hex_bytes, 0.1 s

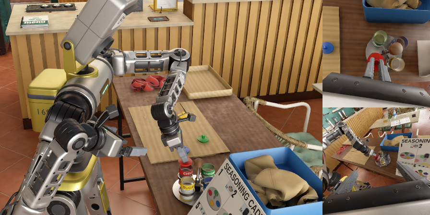R -83 579 930, 55 48 68, 73 11 -67, 110. L 98 826 1220, 42 91 1, 1 0 -100, 13. Base. Camera 949, 1 46 89, 100 -2 0

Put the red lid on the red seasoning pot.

8008008008008008000007ED7FD840800800800FEF800800800
